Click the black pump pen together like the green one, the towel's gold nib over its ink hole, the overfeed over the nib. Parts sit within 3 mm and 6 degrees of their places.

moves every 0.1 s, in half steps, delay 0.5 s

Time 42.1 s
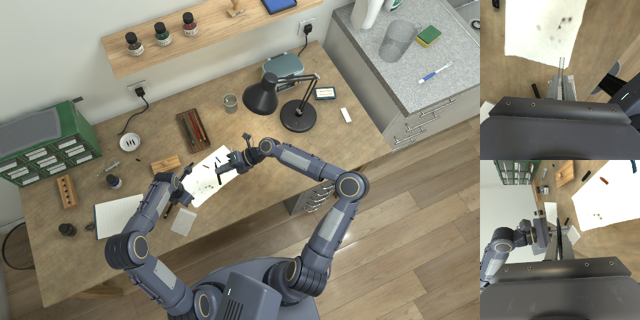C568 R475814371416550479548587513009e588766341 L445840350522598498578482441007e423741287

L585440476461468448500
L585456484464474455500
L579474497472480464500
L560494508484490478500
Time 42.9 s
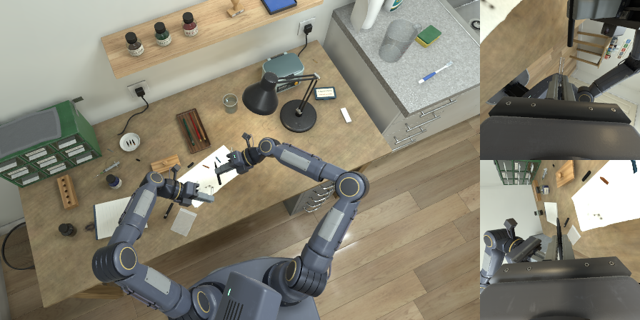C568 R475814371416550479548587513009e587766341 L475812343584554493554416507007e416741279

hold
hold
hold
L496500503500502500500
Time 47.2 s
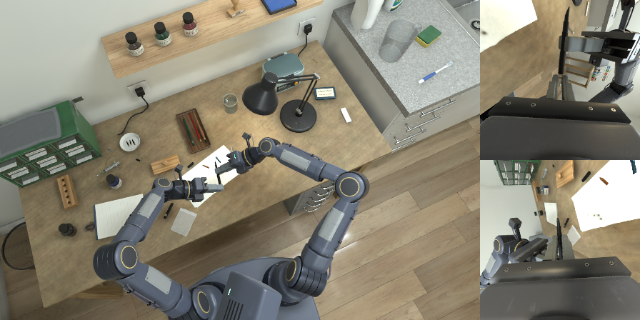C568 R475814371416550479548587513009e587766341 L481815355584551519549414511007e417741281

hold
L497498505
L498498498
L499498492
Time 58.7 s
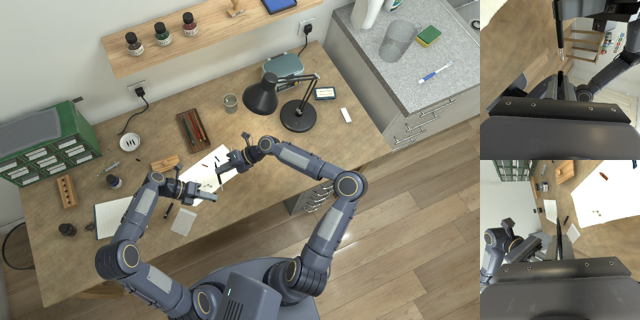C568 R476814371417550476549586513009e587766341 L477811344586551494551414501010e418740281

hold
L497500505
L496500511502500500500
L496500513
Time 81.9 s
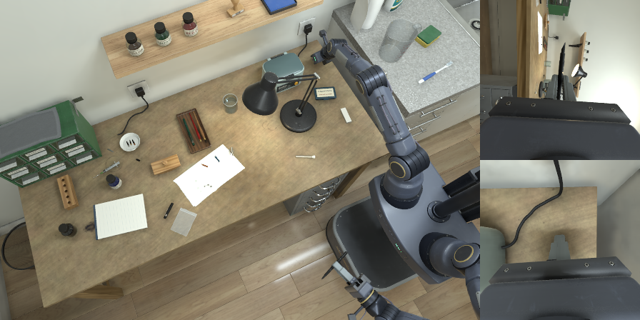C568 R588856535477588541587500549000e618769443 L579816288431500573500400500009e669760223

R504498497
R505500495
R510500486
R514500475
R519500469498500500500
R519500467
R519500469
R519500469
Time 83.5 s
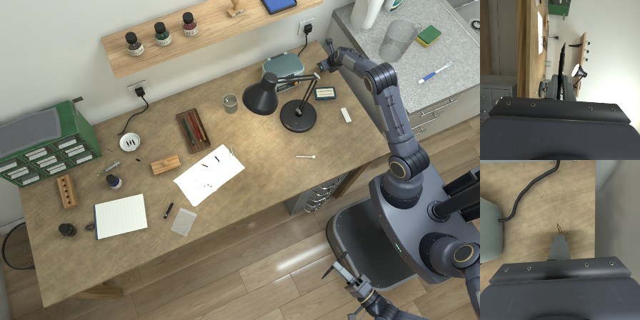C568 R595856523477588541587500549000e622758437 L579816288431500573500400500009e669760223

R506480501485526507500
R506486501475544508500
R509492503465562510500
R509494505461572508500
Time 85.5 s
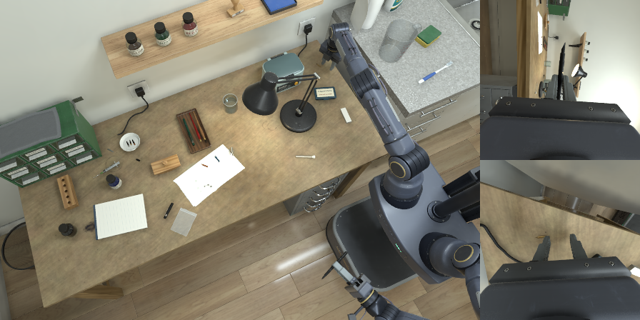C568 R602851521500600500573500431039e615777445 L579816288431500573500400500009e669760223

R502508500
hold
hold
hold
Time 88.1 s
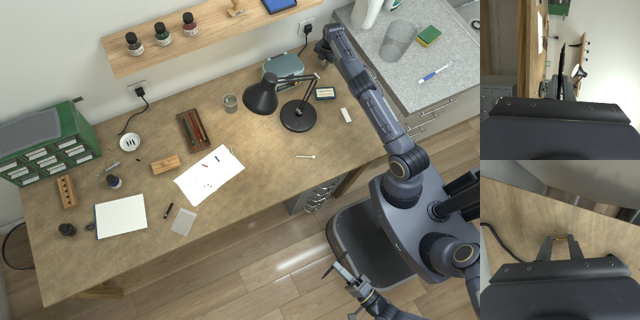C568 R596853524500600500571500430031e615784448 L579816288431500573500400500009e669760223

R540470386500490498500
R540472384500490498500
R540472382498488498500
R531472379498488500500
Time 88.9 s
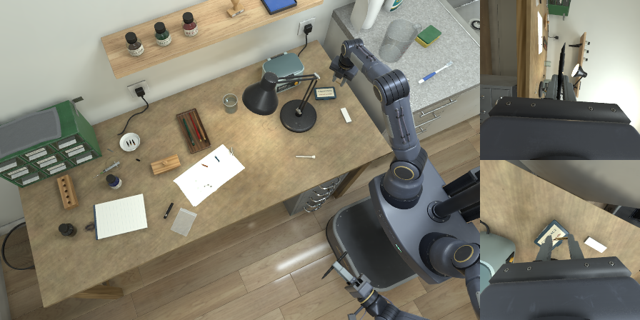C568 R608835484499600501580501440031e624740416 L579816288431500573500400500009e669760223

R471476381498488500500
R463480384498488498500
R457480385500488498500
R455482386500486500500
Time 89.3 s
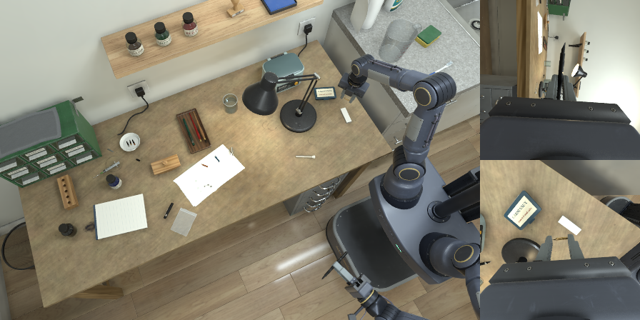C568 R613830458499600500585501448031e650728405 L579816288431500573500400500009e669760223

R455484386498488500500
R455486386498488500500
R453486388498488500500
R453488384498486500500
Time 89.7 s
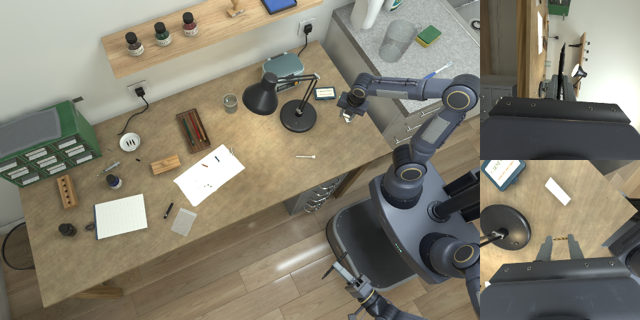C568 R607826434500600501590501456031e668728403 L579816288431500573500400500009e669760223

R453490386498488500500
R453492386498488500500
R452492388498490500500
R451494386498490500500
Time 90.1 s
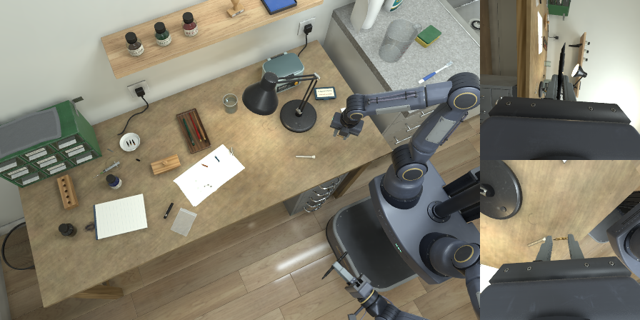C568 R597822410500600501594501465031e668729405 L579816288431500573500400500009e669760223

R451494384498490500500
R454494390498490500500
R457494398498492502500
R466496418498494502500
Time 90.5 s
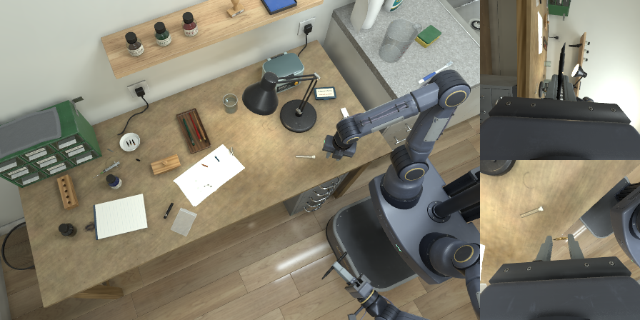C568 R588820386500600501597500474031e655729407 L579816288431500573500400500009e669760223

R476496441498496500500
R484498462498496500500
R490498473
R493498485
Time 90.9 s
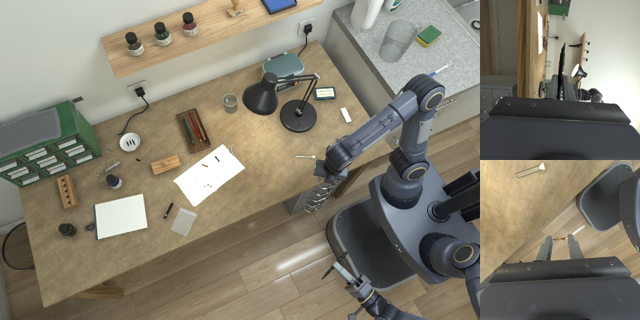C568 R577819362500600501598500481031e637730403 L579816288431500573500400500009e669760223

hold
hold
hold
hold
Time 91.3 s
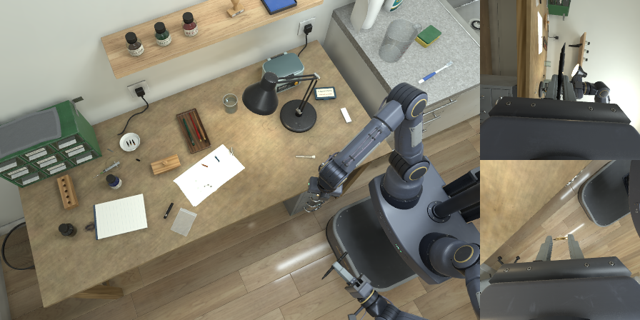C568 R571819348500600500599500485031e626732398 L579816288431500573500400500009e669760223

hold
R503500504
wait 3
R502498502 L502496502
R502488502e498490498 L502488502e500490500
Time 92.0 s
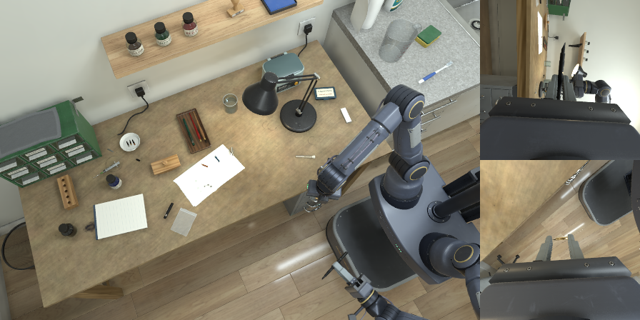C568 R570818346500600500599500485031e624733397 L579816288431500573500400500009e669760223

R502474502e498474498 L502474502e498476500
R500460500e497460496 L502460500e498462498
R502450502e500456498 L502450500e500454502
R502444502e502456500 L500444500e505450503
R502448502e500458500 L500448502e502454502
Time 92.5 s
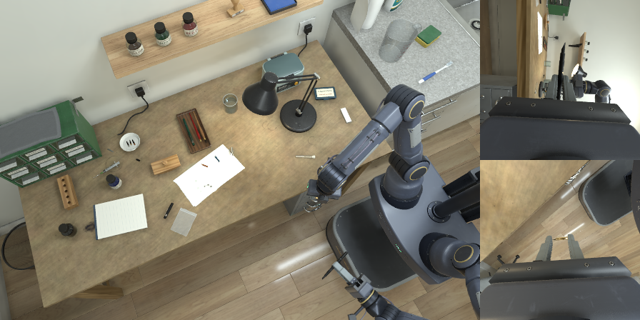C568 R571818347500600500599500485031e624733397 L579816288431500573500400500009e669760223

R500458500e496460499 L502456502e498460500
R500460500e496460499 L502460500e498460498
R502454500e498458498 L502456502e498456500
R502456502e498458498 L502458502e498460500
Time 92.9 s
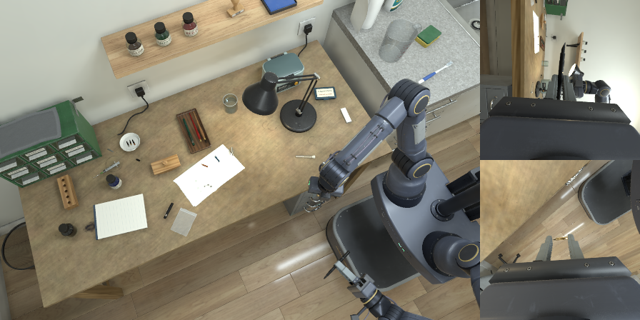C568 R571809347500600500599500485031e625726397 L579807287431500573500400500009e670752223

R502458502e498458498 L502456502e500460500
R502458502e498458498 L502456500e500458500
R502458500e498460498 L502458500e498460500
R500460500e496460499 L502462502e498462498
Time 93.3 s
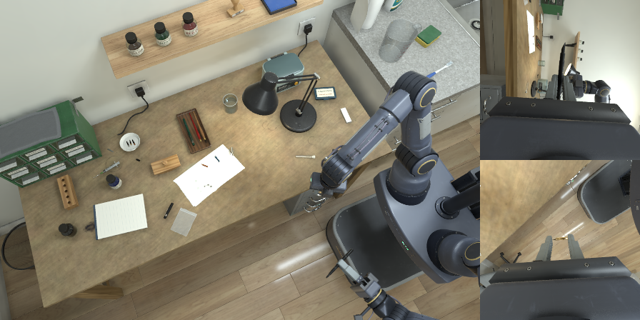C568 R570800347500600500599500485031e625717397 L579798288431500573500400500009e670743224

R500472502e493460497 L500472502e493470493
R502484502e493474497 L500484502
hold
L502498500
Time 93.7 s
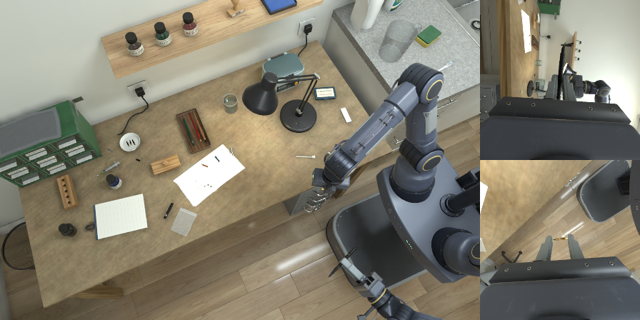C568 R571791347500600500599500485031e625708397 L579788288431500573500400500009e670734224

R502498502
hold
L502498502
hold
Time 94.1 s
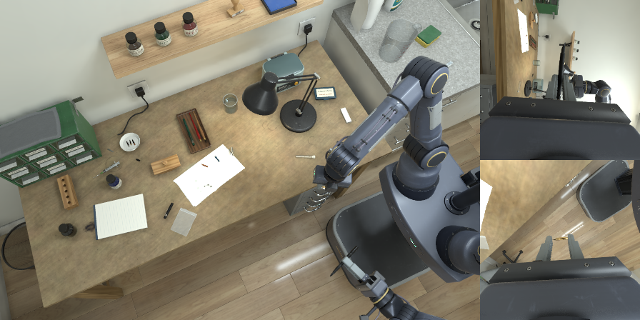C568 R570786347500600500599500485031e624700397 L579784288431500573500400500009e669727223

B503502497
B510507490
B520513482
B529519474
B537524467
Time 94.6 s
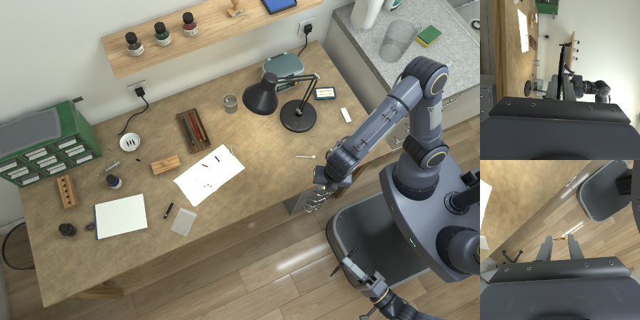C568 R570786347499600500599500485031e624700397 L579784288431500573500400500009e669727223

B544527461
B550531455
B555534451
B557535448
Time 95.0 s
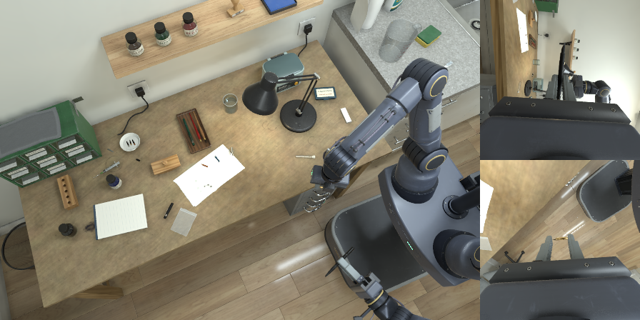C568 R567786346499600500598501482031e623700395 L574784287434500575500400500009e663727220

B560536446
B560536446
B558535449
B556534449
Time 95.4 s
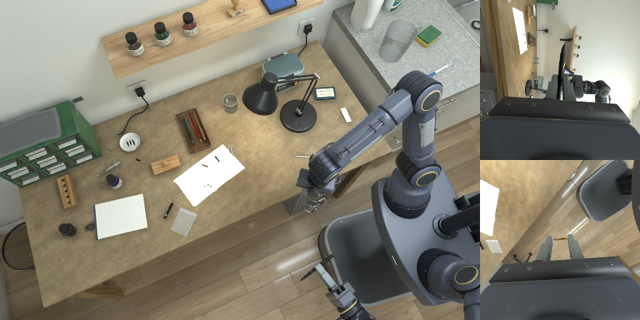C568 R556786342500600500595500470031e618700385 L555784282443500582500400500009e638727206

B551532454
B544528460
B538524466
B530519472
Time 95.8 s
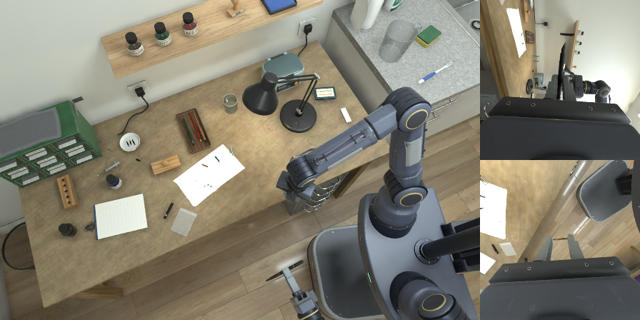C568 R540786339500600500590500456031e608700372 L530784280457500590500400500009e601727193

B521513481
B512508489
hold
B501501499
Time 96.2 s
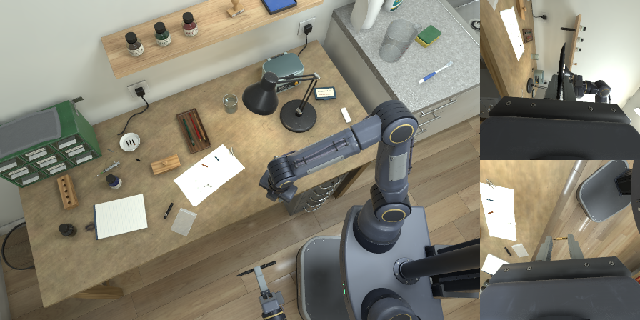C568 R527786339500600500583501444031e599700363 L510784282469500595500400500009e567727186

B501500499
B502501498
B503502497
B504503496
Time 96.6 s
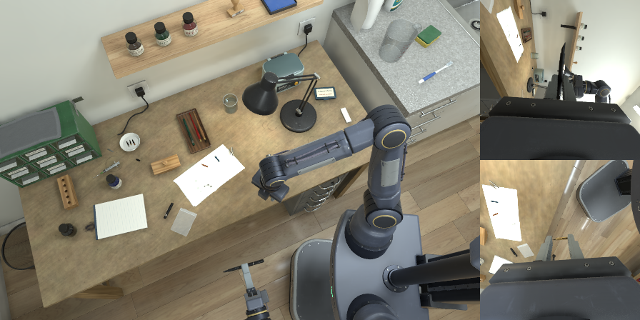C568 R522786340500600500580500440031e594700359 L502784284474500597500400500009e551727184

B505504495
B506504495
B507504494
B507505494
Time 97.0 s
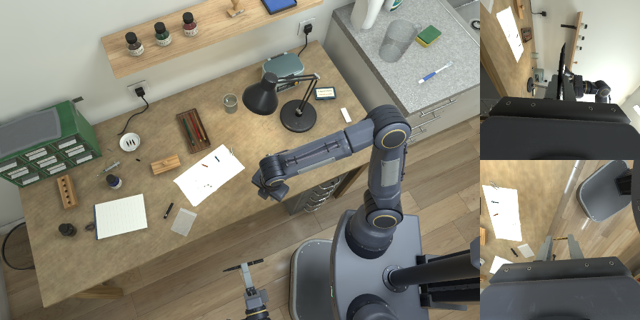C568 R522786340500600500580500440031e593700359 L501784284474500597500400500009e550727184

B507505493
B508505493
B509506492
B509506492
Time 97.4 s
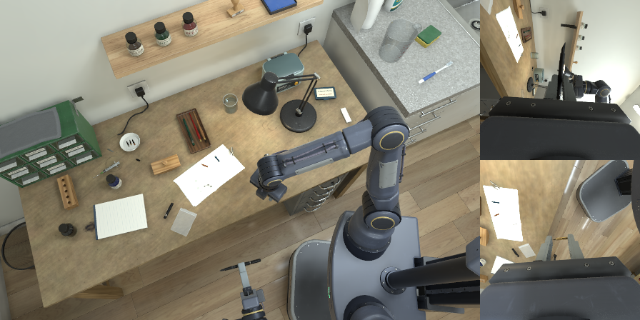C568 R520786340500600500579500439031e592700358 L499784284476500597500400500009e547727184

B509506491
B509506492
B509506491
B509506492
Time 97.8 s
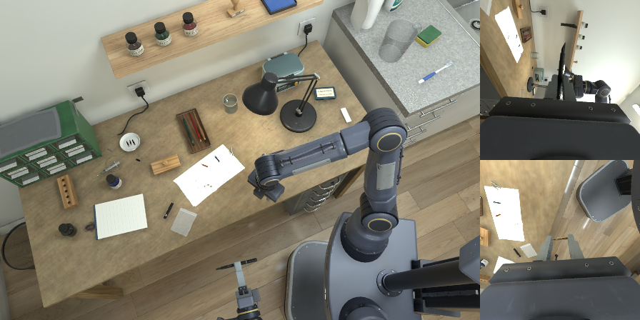C568 R519786340499600500578501437031e591700357 L496784285478500597500400500009e542727184

B509506492
B509506492
B509506492
B508506492
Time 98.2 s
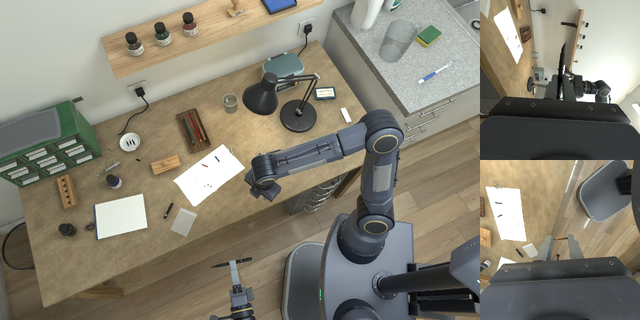C568 R516786341500600500576500435031e589700355 L492784286480500598500400500009e535727184

B508505493
B507505493
B507504494
B506504494
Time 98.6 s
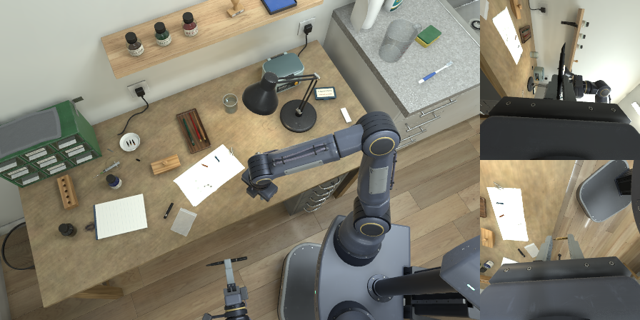C568 R514786341500600500574500433031e587700354 L488784287482500598500400500009e529727184

B505503495
B504503496
B504503497
B503502497
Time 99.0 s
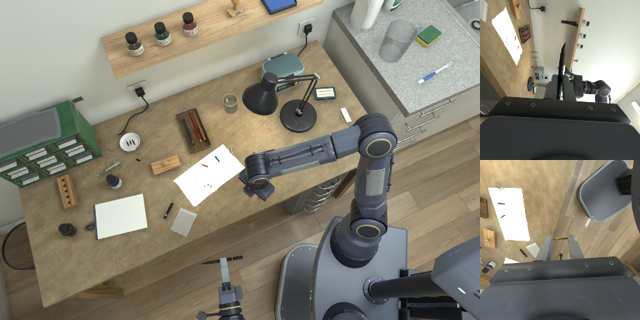C568 R512786342500600500573500432031e585700353 L485784288484500599500400500009e524727184

B502501498
hold
hold
hold
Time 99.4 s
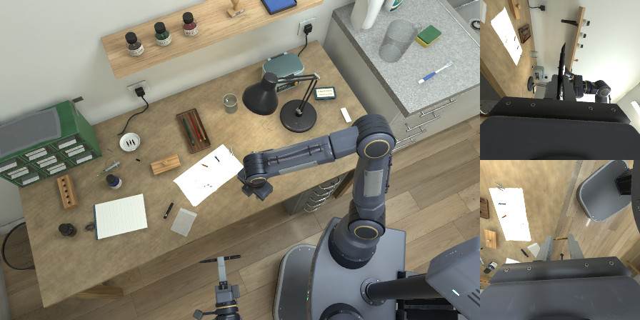C568 R510786342500600500572500431031e584700352 L483784289486500599500400500009e520727184

B501501499
hold
B501501499
B501501499
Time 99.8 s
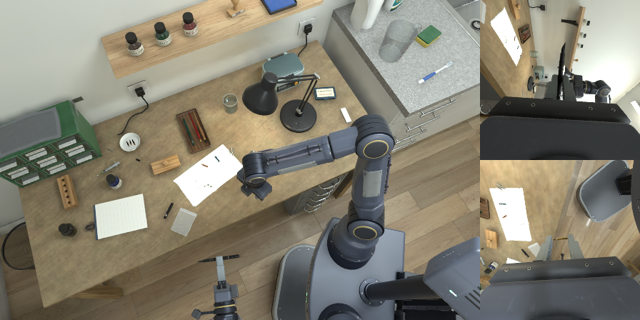C568 R510786342500600500572500430031e583700352 L482784289486500599500400500009e518727184

B502501498
B503501498
B503502498
B503502498
B503502497
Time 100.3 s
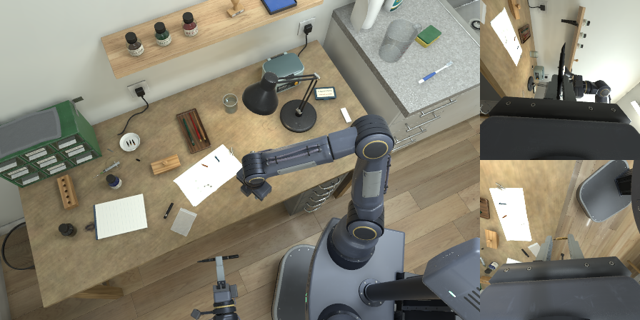C568 R510786342500600500572500430031e583700352 L482784289486500599500400500009e518727184

B503502497
B503502497
B503502497
B504503496
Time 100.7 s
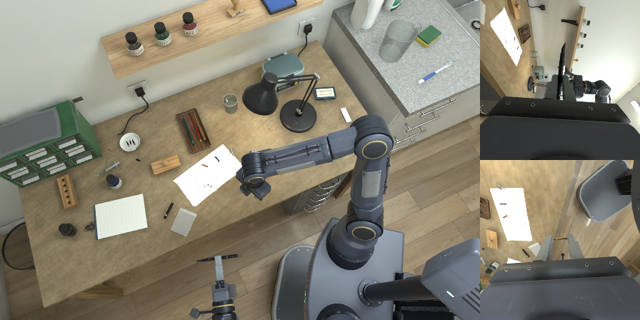C568 R509786342500600500571500430031e582700351 L481784289487500599500400500009e516727184

B504503496
B504503496
B504503496
B505503496
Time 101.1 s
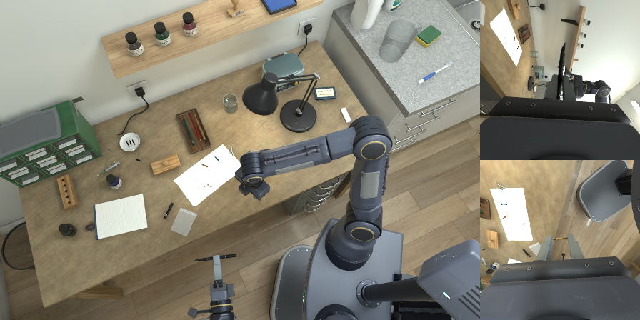C568 R508786342500600500571500429031e581700351 L480784290488500599500400500009e514727184

B505503496
B504503496
B504503496
B505503496
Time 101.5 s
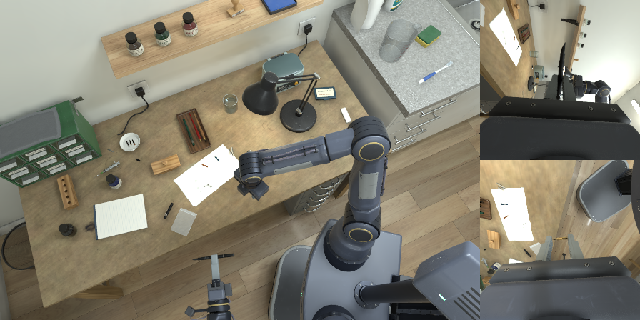C568 R507786343500600500570500428031e581700350 L478784290489500599500400500009e511727184

B505503495
B505503495
B504503496
B504503496
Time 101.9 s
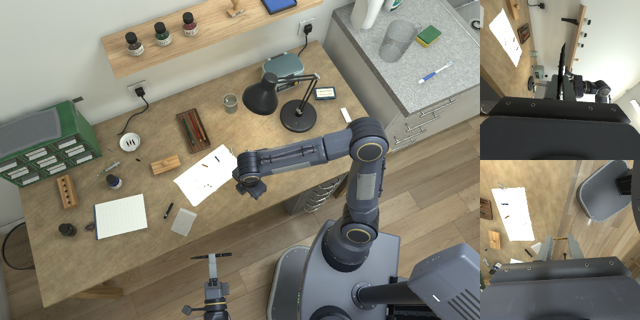C568 R506786343500600500569500428031e579700350 L476784291490500600500400500009e508727185

B504503496
B505503496
B505503496
B504503496
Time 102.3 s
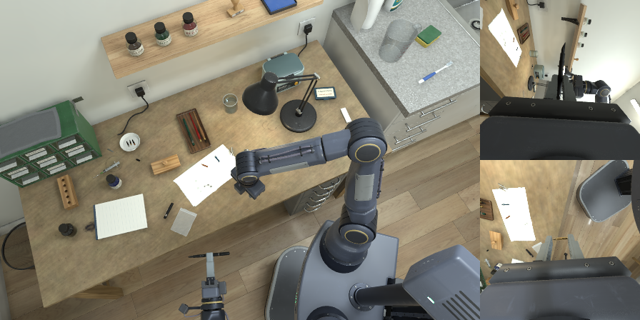C568 R505786344500600500568500427031e578700349 L475784292492500600500400500009e505727185

B504503496
B504503497
B504502497
B503502497
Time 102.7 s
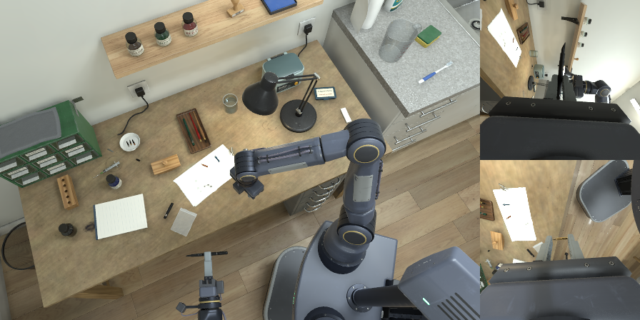C568 R504786344500600500567501426031e577700349 L473784292493500600500400500009e502727185

B503502497
B503502497
B503502497
B503502497
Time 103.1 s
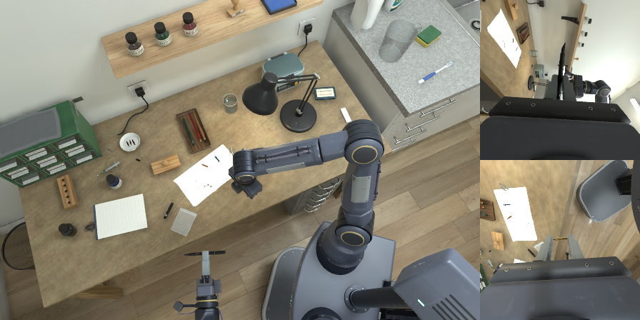C568 R503786344500600500566501425031e576700348 L471784293494500600500400500009e499727186

hold
B502501499
B502501499
B501501498
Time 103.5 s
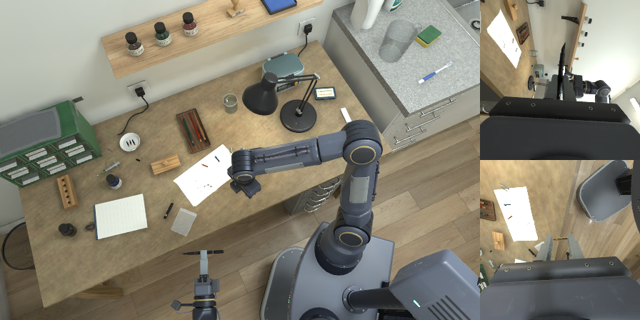C568 R502786344500600500566501425031e575700348 L470784294495500600500400500009e497727186

B501501499
hold
hold
B502501498
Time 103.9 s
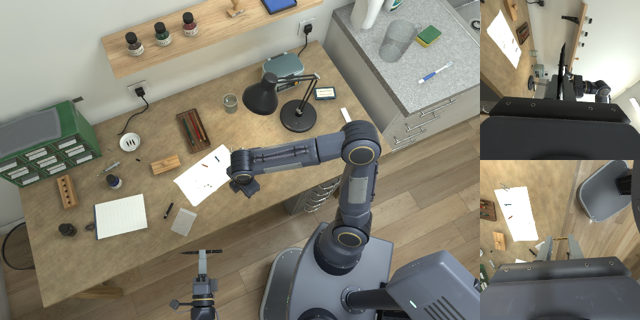C568 R501786344500600500565500424031e575700347 L469784294495500600500400500009e495727186

B508505492
B517511484
B526517476
B534522469
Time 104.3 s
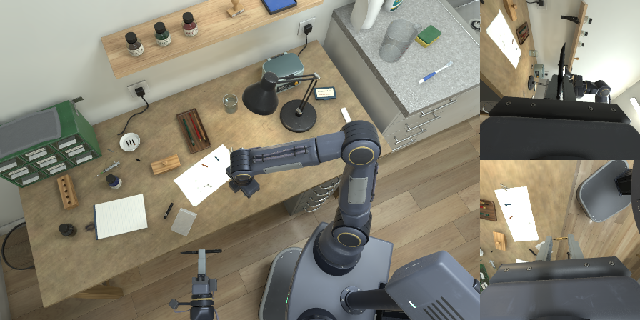C568 R501786345500600500565501424031e574700347 L469784294495500600500400500009e495727186

B542527462
B548530457
B553533453
B557535448
